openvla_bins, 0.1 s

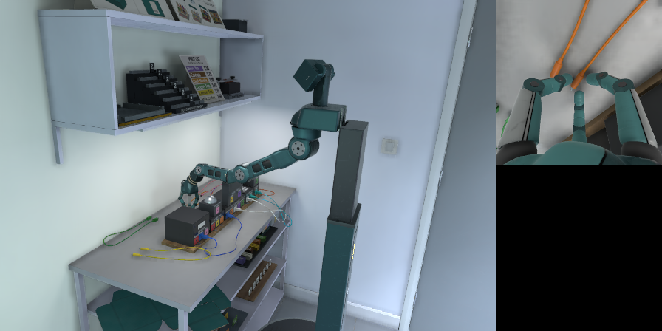R -323 228 1951, -9 95 31, 94 18 -28, 27, tips 0 -22 152, 19 11 152, -19 11 152. Base. Camera 1671, 4 -95 -30

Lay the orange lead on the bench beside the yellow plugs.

127 130 129 128 128 128 42 128 131 128 127 127 128 130 127 128 128 128 128
